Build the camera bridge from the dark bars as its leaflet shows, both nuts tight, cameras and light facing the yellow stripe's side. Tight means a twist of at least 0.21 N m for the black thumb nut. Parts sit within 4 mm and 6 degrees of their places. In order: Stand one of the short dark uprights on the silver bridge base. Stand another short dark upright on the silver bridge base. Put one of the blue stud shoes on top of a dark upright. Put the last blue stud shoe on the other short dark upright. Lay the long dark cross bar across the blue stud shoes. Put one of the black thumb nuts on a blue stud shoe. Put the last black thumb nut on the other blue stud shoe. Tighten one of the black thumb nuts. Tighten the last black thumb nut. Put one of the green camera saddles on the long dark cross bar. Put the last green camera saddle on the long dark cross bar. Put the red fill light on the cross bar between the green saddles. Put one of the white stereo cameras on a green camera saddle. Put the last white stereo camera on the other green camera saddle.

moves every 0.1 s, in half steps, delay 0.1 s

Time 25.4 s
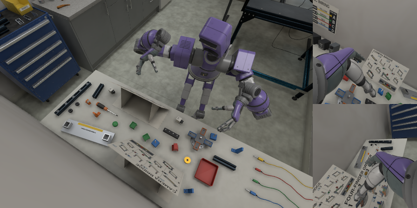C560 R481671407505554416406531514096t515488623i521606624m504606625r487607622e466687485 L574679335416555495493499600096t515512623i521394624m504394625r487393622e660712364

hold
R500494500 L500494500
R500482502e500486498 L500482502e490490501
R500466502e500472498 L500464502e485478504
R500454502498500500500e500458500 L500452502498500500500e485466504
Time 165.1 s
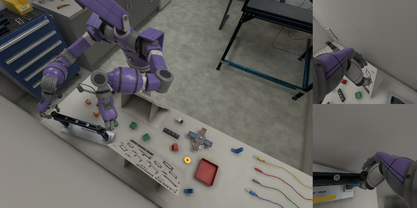C560 R337712358502600500428501431040t515520625i524574626m506574625r490540566e343682448 L432671325483598488436498576043t515482624i523424625m507424625r490460566e496643369

L446548524510442489500e391464501
R500496500 L444554525510442491500e387464510
L446566524510442491500e385478517
L448574522511442493500e386504521
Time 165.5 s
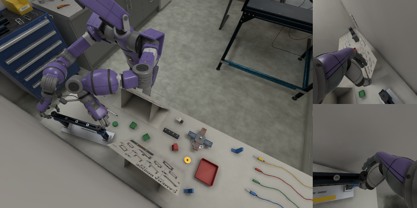C560 R337712358502600499428501431040t515520625i524574626m506574625r490540566e343682448 L421684330495600491409499541044t515483624i523424625m507424625r490460566e472637371

L450580521513444495500e382528524
L453580518511450495500e393540532
L459574517510456498500e401550534
L472552511506468500500e429542529
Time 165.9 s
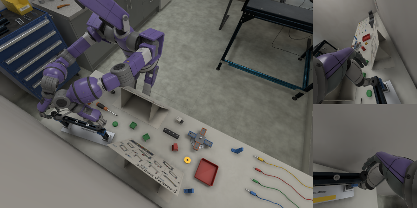C560 R337712358502600499428501431040t515520625i524574626m506574625r490540566e343683448 L412698334500600498400500509044t515483624i523424625m507424625r490460566e449645377

L484534508504480501500e454532522
L494514501e478514510
L498506500500498500500
hold
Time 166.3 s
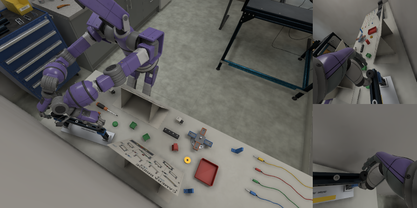C560 R337712358502600499428501431040t515520625i524574626m506574625r490540566e343682448 L410703335500600500400500499044t515483624i523424625m507424625r490460566e442649381

hold
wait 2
L501500498
hold
L502502500
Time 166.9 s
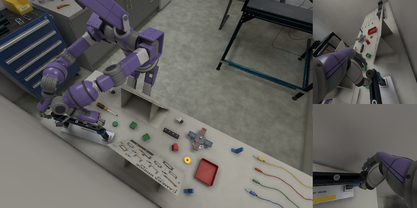C560 R337712358502600499428501431040t515520625i524574626m506574625r490540566e343682448 L410703335500600500400500500044t515483624i523424625m507424625r490460566e443649381

hold
hold
hold
R500500500500476502500
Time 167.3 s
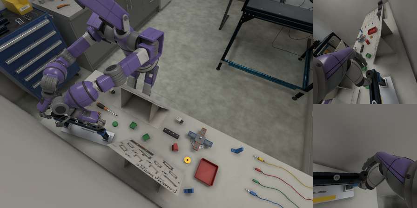C560 R337712358502600499428501431040t515520625i524574626m506574625r490540566e343682448 L410703335500600500400500500044t515483624i523424625m507424625r490460566e443649380

R500500500501452504500e479494524 Lt500498500i500502500m500502500
R500500502501428504500 L498506500t500494500r500500499
R500500502500412502500 L500512500t500498500
R498500500500402500500 L500524500t500494499i500503499m500503499
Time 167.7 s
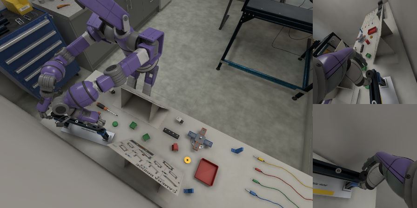C560 R337712358500600501470501405040t515520625i524574626m506574625r490540566e339681454 L410704335500600500400500500038t515479624i523426625m507425625r490460566e443650380

R498500499500404498500 L500532500t500502500i501500500m500501500
R498500499500404498500 L500530500r500500501
R498500500498406499500t500503500i500496500m500497500 L500524500t500500501i500501501m500501501
R500498498498420499500t500506500i500494500m500495500 L500518500t500496500i500504500m500504500
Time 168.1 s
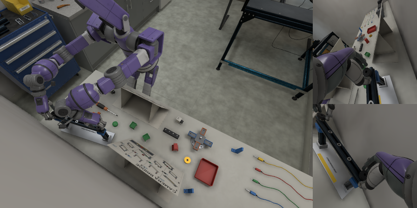C560 R336712358500600501532501405040t515520625i524574626m506574625r490540566e341678449 L410710335500600500400500500038t515480624i524426625m507426625r490460566e443653380

R500500500500440500500i500494500 L500510500i500505500m500505500
R500498500500466500500t500505500i500495500m500495500 L500504500t500495500i500505500m500505500
R500500500500490500500t500504499i499497499m500498499 L500502500500502500500i500504500m499500500
R500502500500522502500t501514496i499493498m500494498r500500498 L500500500500522500500t500499500i500501500m500501500
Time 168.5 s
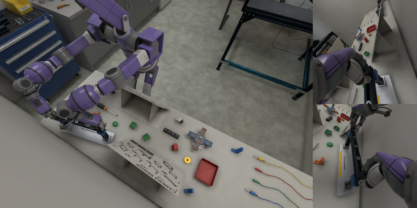C560 R336712358501600500565499424027t515525625i524567626m506568625r490540566e346672441 L410712335500600500400500500028t515475624i524432625m507431625r490460566e443654380

R498502500500548502500t501519494i499491497m500492497r500500497 L500500502500546500500t500494498i499503499m500504498r500500499
R500500502500570500500t502519494i499490497m500492497r500500497 L500500502500570500500t501484495i499507498m500509497r500500497e559454472
R502500501500588500500t503519494i498489497m500491497r500500497 L500500502500586500500t502476492i498512497m499512496
R502500501500594500500r500500497 L500498502500592500500t502476492i499513497m499512496r500500497
